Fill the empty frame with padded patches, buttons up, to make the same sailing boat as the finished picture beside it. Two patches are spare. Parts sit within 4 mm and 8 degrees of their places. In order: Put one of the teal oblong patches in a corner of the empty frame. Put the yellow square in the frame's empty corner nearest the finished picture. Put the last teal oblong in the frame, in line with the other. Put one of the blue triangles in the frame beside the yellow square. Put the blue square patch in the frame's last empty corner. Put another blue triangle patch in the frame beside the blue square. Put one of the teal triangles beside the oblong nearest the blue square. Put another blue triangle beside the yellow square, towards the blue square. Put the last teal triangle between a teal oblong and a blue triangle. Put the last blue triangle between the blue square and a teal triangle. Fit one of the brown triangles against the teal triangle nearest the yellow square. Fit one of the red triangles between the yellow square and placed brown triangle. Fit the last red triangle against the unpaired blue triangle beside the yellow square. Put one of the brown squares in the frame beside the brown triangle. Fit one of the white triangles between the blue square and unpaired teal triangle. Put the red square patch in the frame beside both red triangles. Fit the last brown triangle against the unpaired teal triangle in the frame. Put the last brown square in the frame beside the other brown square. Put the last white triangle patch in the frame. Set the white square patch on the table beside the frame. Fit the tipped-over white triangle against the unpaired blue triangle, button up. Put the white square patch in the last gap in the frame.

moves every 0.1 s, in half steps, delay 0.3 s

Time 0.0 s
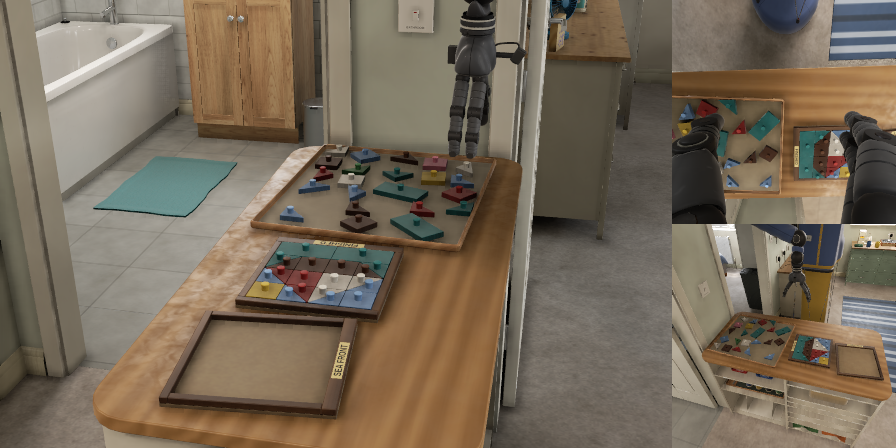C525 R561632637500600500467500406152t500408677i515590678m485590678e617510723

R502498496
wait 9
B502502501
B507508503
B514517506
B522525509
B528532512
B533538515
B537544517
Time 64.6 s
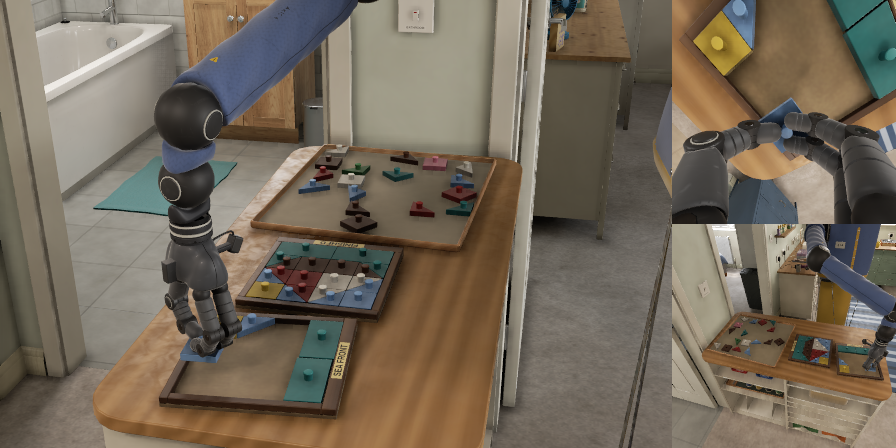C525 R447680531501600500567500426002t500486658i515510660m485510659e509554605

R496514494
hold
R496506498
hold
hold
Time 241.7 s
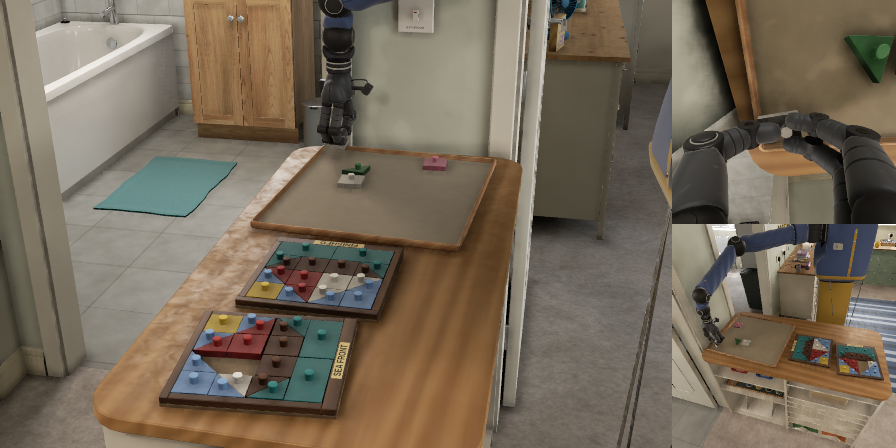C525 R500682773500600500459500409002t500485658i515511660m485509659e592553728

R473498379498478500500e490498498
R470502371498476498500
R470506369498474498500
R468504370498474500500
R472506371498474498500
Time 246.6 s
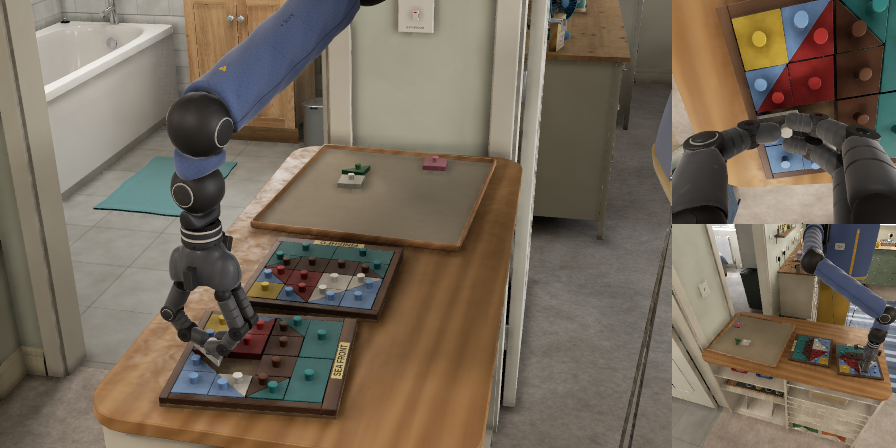C525 R450686542500600500593500463002t500485658i515511660m485509660e510557615

R492512498
R494508498
R496506498
hold
hold
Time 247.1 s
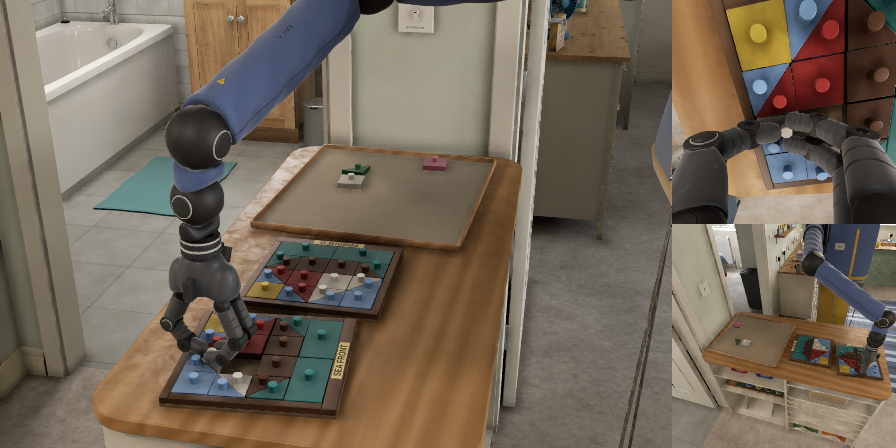C525 R449690542500600500593500463002t500485658i515511660m485509660e510559615

R496508500t500502500i500498499
R496510500t500501500i500499500m500499500
Rt500499500i500501500m500501500
R496504498t500497500i500503500m500503500
R496496498t500496500i500504500m500504500
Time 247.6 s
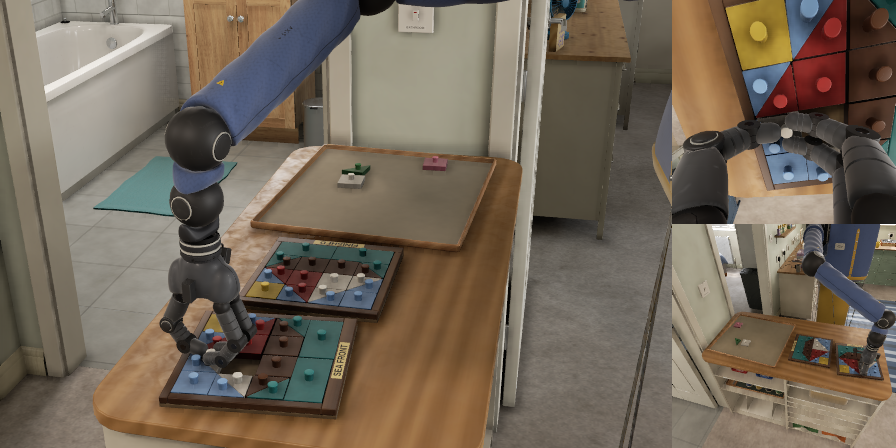C525 R449690542499600500593501463002t500485658i515510659m485509660e510560615

R498488500t500495500i500505500m500505500
R498476502t500494500i500510500m500512500
R500470506i500510500m500512500
R505472522500502498500i500509500m500511500
R512478543500504498500i500505501e511466577
R519484571500506500500m500504501
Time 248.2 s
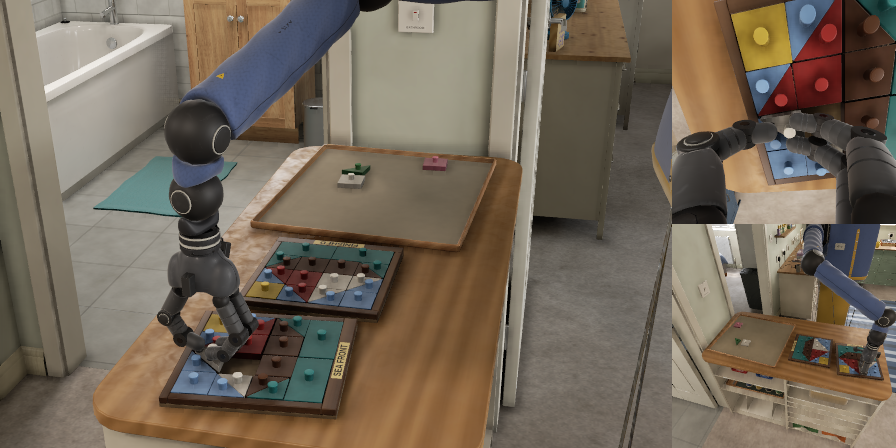C525 R449685542499600500593501463018t500478658i515519659m485518659e510556617

R526492595500508500500m500501501
R531498611500510498500i500499501m500499501
R535502620500510498500i500498500m500497500
R535504622500510498500i500497500m500496500e550484638
R535506622500510498500i500497500m500496500
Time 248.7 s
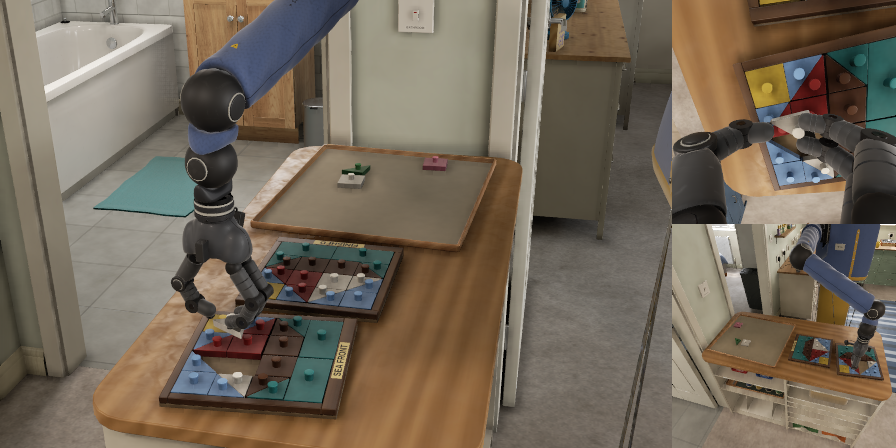C525 R455680561499600500591501458027t500477658i515526660m485527660e515551639

R535506622500512498500
R537506622502512498500
R535502624502510498500e571484621
R535504622500510498500e577486617
R535504622500510498500e583486618
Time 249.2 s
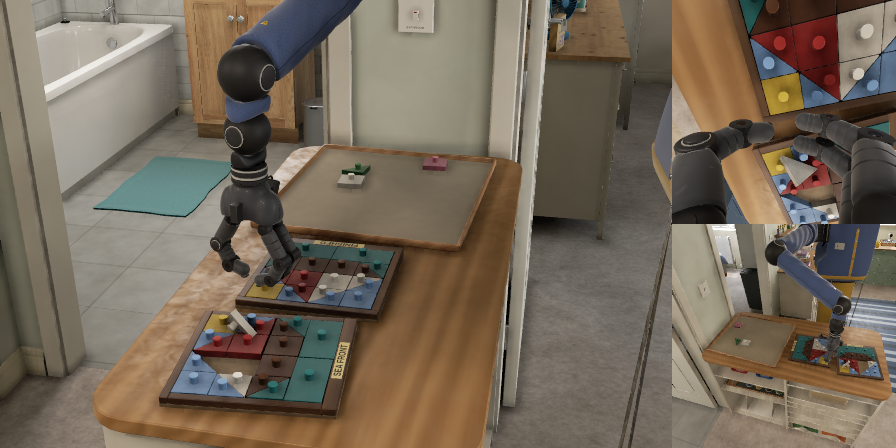C525 R465680595499600500586501449023t500477658i515522661m485522660e528548670

R537502624500510498500e587492610
R537502622500510500500e593492608
R537504622502512500500e596496602
R535502622502512498500e594498592
R535504622500510498500e598498588
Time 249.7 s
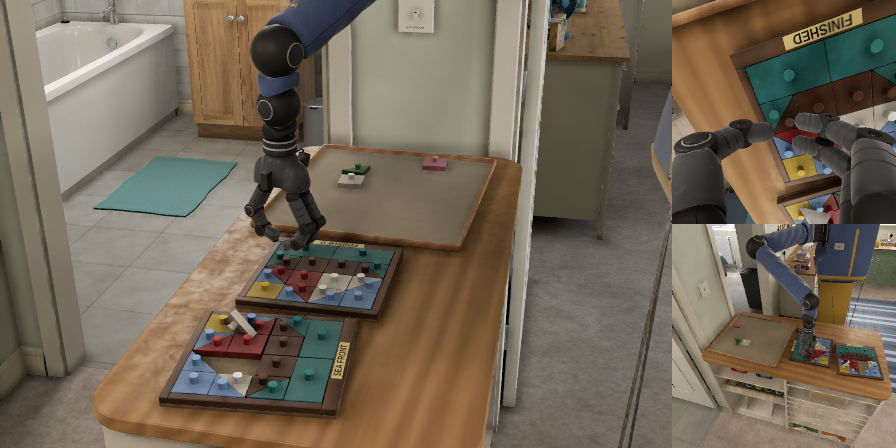C525 R476680629500600500581500441023t500477658i515522661m485522660e546545695

R535502622500510500500e601500582
R535502624502510500500e601502576
R537504624502510498500e599502570
R535502622500510498500e597500564
R535502622500512500500e594502556
